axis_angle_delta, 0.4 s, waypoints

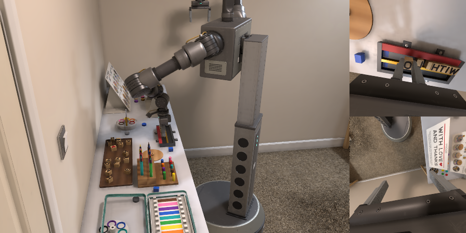R 343 -353 1389, 0 0 -100, 84 54 0, 110. L 325 237 825, 0 0 -100, 54 -84 0, 20. Base. Camera -449 1698 1706, 39 -82 -42, -90 -43 -1

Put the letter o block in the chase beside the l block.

right position: 0.0 0.1 0.0
left position: 0.0 -0.1 -0.3; gripper: 0.0
base: 0.0 0.0 0.0
